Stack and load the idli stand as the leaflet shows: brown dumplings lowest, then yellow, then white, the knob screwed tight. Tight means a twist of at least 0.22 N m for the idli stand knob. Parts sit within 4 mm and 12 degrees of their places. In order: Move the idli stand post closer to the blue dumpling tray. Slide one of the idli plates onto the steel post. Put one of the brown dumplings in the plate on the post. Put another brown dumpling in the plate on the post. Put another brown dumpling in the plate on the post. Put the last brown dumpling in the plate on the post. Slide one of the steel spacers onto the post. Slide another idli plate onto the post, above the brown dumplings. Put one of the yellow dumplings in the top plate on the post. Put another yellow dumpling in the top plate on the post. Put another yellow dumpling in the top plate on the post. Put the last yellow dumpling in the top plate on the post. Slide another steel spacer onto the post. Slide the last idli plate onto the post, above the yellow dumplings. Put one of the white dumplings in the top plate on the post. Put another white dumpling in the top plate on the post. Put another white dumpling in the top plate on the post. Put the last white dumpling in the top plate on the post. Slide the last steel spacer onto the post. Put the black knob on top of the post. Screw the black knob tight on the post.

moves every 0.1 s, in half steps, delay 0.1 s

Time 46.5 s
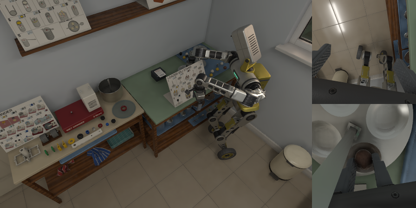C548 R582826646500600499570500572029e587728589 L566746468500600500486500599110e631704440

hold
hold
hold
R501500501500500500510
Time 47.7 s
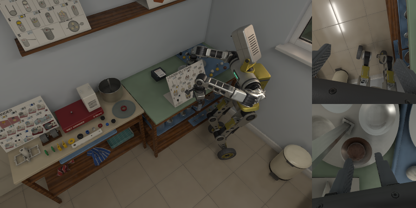C548 R587820649500600500564500577038e588724589 L566746467500600500486500599110e631704440

R599498546499464499500e506484568
R599500546500462500505e509490573
R601502544500462500500e512494579
R599502543500462500500e517496581
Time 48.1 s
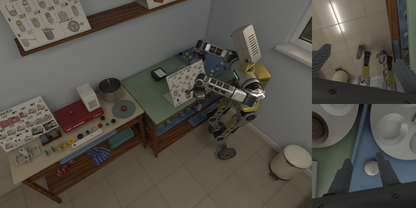C548 R606819657500600500544500590042e590720603 L566746468500600500486500599110e631704440

R598502544501462499500e523500584
R599504546501462499500e527506585
R599502546500462500500e532510586
R598502544500464500500e539512585
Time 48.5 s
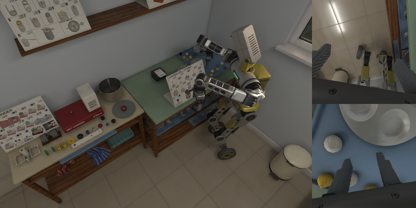C548 R630820668500600500514500599043e594720621 L566746468500600500486500599110e631704440

R598504544500464500500
R598504544501462499500
R599502546501462499500
R599502546500462500500
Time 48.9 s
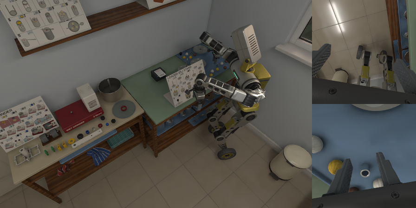C548 R652820678500600500487500599043e604723640 L566746468500600500486500599110e631704440

R599502543500462500500
R599502543501464499500
R598502544501464499500
R592504542500466500500
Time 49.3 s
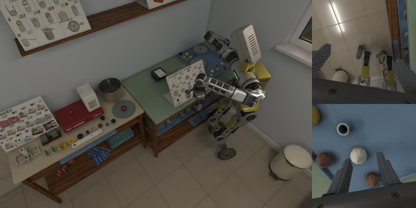C548 R671821686500600500464500593043e617730654 L566746468500600500486500599110e631704440

R581504536500470500500
R556502525501478499500
R525500512
hold
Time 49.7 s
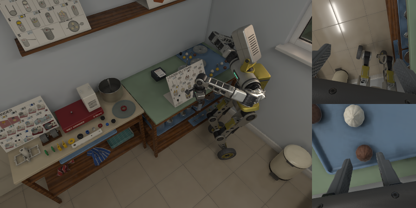C548 R688822693500600500444500583043e630736663 L566746468500600500486500599110e631704440

hold
R500500500
R500508500
R500526500
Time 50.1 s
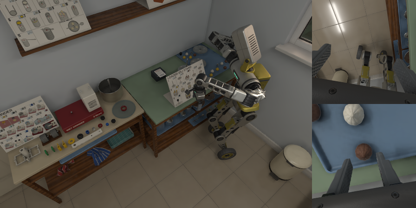C548 R688822694501600500443500582043e630736663 L566746468500600500486500599110e631704440

R500536500500500503500
R500536500
R500528500500500500497
R500516500500500500496
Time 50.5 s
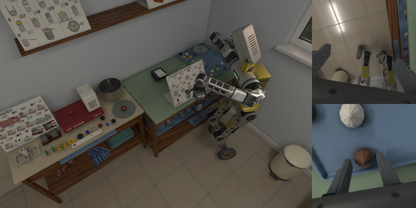C548 R688829694499600500443500582043e633738664 L566746468500600500486500599110e631704440

hold
R501502499500500500497
hold
R500500500500500500497
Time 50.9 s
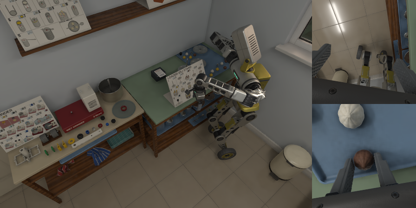C548 R688830694499600500443500582036e634738665 L566746468500600500486500599110e631704440

R500500500
R500500500500500500497
hold
R499482499
R494450497
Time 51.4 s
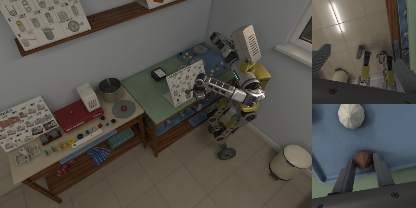C548 R688830694499600500443500582032e634738665 L566746468500600500486500599110e631704440

R471436493500504500500
R436444484500508500497
R408462475499510499496
R396480472499510499508e427456443
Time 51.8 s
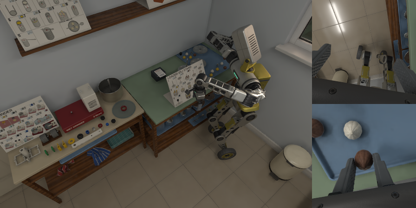C548 R679818691500600500447499585030e625734660 L566746468500600500486500599110e631704440

R391492470500512500500e431464439
R391498470500512500500e435472435
R391502470500510500508
R391504470499510501500
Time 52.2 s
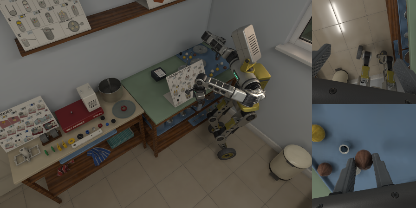C548 R656816685500600500454500589029e609726646 L566746468500600500486500599110e631704440

R393504472499512501500
R393504472500512500500
R391502470500512500500
R390502469500510500500e466496428
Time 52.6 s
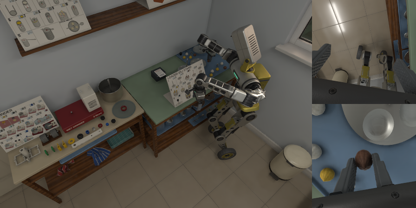C548 R632817679501600500462500592029e598724631 L566746468500600500486500599110e631704440

R391502470500510500500e472498433
R393502472500510500500
R391504470499510501500
R391504470499508501500
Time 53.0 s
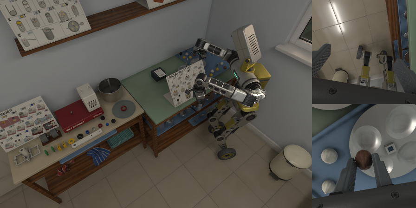C548 R609818672501600500469500595029e591724615 L566746468500600500486500599110e631704440

R391502470501506501500e487514450
R391506470e490516455
R410518477
R446538485
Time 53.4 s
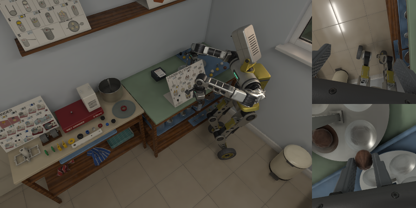C548 R588819666500600501472500596029e587728604 L566746468500600500486500599110e631704440

R476544494499500501500
R493532499
R499516501
hold
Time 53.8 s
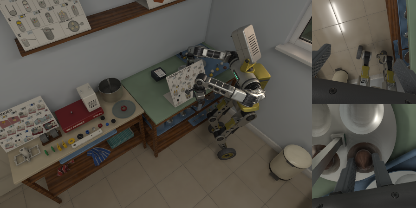C548 R580827664500600500472500596029e586734603 L566746468500600500486500599110e631704440

R501502501
hold
hold
R500500500
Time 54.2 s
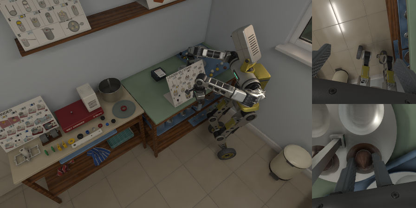C548 R580827665500600500472500596029e586735603 L566746468500600500486500599110e631704440

R500500500500500500510
hold
hold
hold
R500494500
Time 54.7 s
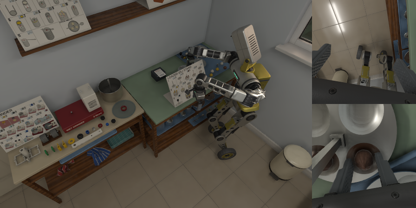C548 R580827665500600500472500596039e586735603 L566746468500600500486500599110e631704440

R502468504
R505440513e507462501
R517440543500502500500e510468528
R533456579500506500500e512488563
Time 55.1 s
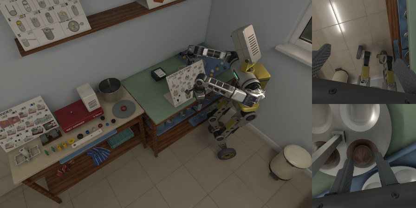C548 R581820666500600500472500596039e587730603 L566746468500600500486500599110e631704440

R538478600499506499500e517504584
R540492605500504500505e522518594
R542502604500504500500e529524592
R542506604500506500500e538528595
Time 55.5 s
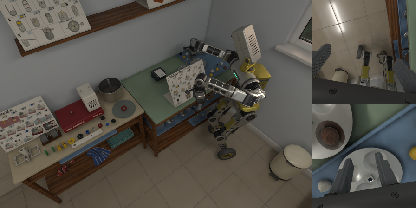C548 R588814685500600500476500597044e590730619 L566746468500600500486500599110e631704440

R541506606e546532592
R541506606501504501500e555538591
R540508605501506501500e566544591
R538514600e581546592
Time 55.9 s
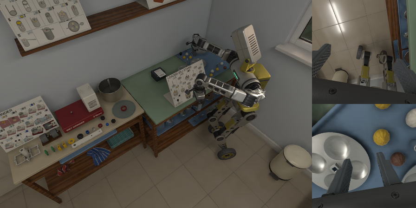C548 R597815708500600499479501598044e600738640 L566746468500600500486500599110e631704440

R530526577501504501500
R519534550
R505524524
R500510508
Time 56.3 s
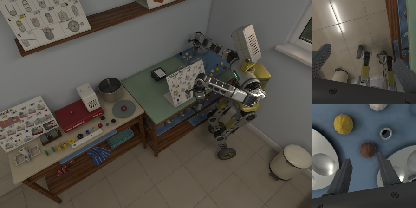C548 R604820724500600500482501598044e616748656 L566746468500600500486500599110e631704440

hold
R500500500
R500502500
R499516501
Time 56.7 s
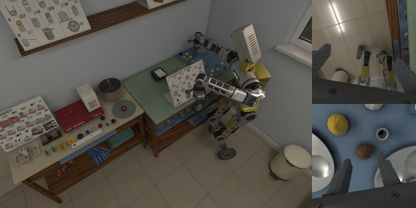C548 R604822726500600500482500598044e618750657 L566746468500600500486500599110e631704440

R499532501
R499538501
R500532500500500500497
R500520500500500500496
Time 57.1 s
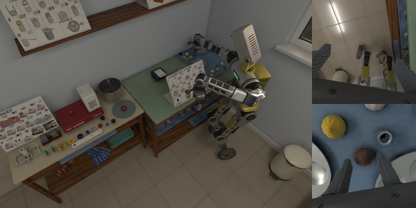C548 R604828726500600500482500598044e620754658 L566746468500600500486500599110e631704440

R500510500
R500504500500500500497
R500502500
R500500500500500500497
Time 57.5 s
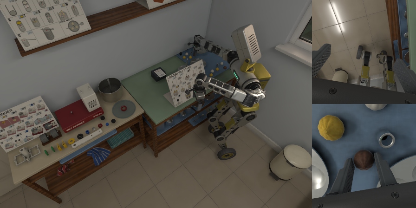C548 R604830726500600500482500598037e621756658 L566746468500600500486500599110e631704440

hold
R500500500500500500497
hold
R500496500
R499468499
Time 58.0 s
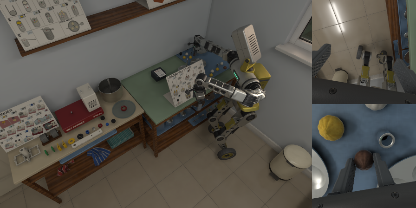C548 R604830726500600500482500598032e621757658 L566746468500600500486500599110e631704440

R493440493500500500497
R473434470500502500496
R453444445500502500508
R436468428501502499500
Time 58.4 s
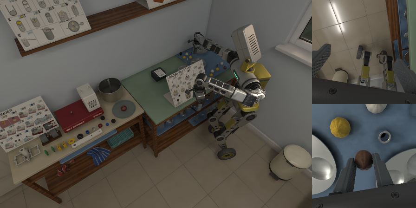C548 R602820723500600500483500598030e614748654 L566746468500600500486500599110e631704440

R432490418501502499508
R429502415
R426504415499502499500
R427504417499504499500
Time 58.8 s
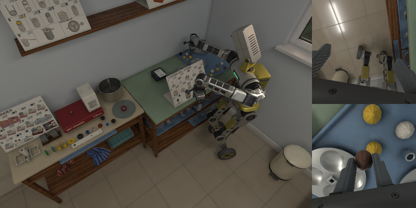C548 R587816706500600501484499599029e598741637 L566746468500600500486500599110e631704440

R429506415
R429504415499502501500e470492432
R429504415500502500500e475494433
R432504415500504500500e479496434
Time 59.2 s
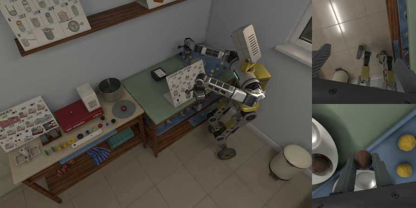C548 R574817690500600501486499599029e590741621 L566746468500600500486500599110e631704440

R439504413
R467506415500502500500
R497510421500502500500
R512530449497502500500
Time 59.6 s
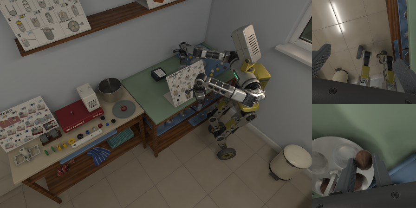C548 R560818672500600501488499599029e586740606 L566746468500600500486500599110e631704440

R512546478e498514493
R508542497
R503524500
R501510499
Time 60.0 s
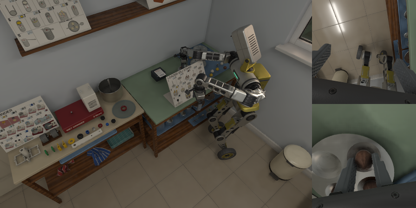C548 R562826663500600500489500599029e585742601 L566746468500600500486500599110e631704440

hold
hold
hold
hold
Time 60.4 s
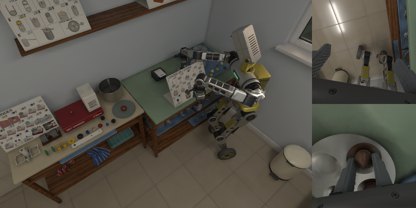C548 R562827663500600500489500599029e585742601 L566746468500600500486500599110e631704440

R500500500501500501510
hold
hold
hold
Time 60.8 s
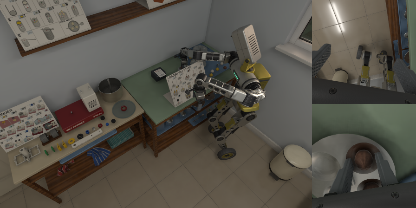C548 R562827663499600501489499599039e585742600 L566746468500600500486500599110e631704440

R500482500
R500452500
R499422501
R501404501e507442490
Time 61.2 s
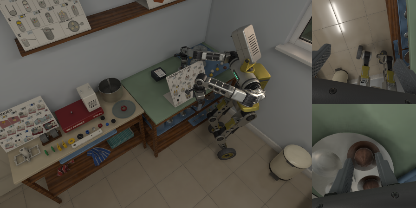C548 R562822663499600501489499599039e585740599 L566746468500600500486500599110e631704440

R503396503e508440494
R503392506e511444494
R506392511500500497505e513448501
R511394518e516450509
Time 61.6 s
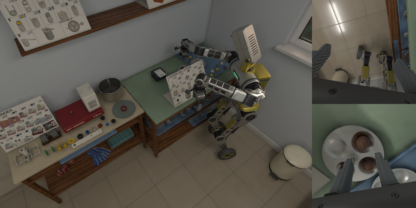C548 R562800663499600501489499599039e587728597 L566746468500600500486500599110e631704440

R528418531500502500500
R552456550500506500500
R574494552500510500500
R591520537499516499500e507490522
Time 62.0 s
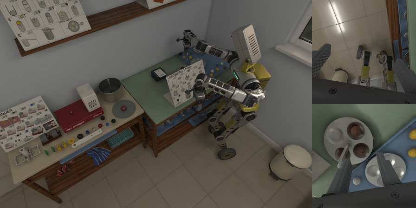C548 R569783670500600501491499600044e590719601 L566746467500600500486500599110e631704440

R600530516500522500500e505490510
R602534502500524500500e503494503
R603536494500526500500e502498504
R603538492501526499500e502498507
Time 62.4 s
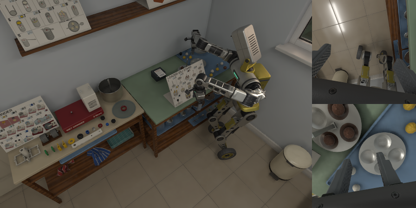C548 R589789675500600500506500600044e591717604 L566746468500600500486500599110e631704440

R602538490501526499500e502500515
R600536489499526499500e504502525
R602536490499528499500e506504535
R602538490500526500500e509504544
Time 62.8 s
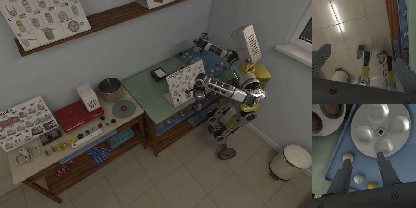C548 R611797673500600500525500597044e591717608 L566746468500600500486500599110e631704440

R602538490500526500500e512504552
R602536490500526500500e515510560
R602536490501526499500e521510566
R603536489500526497500
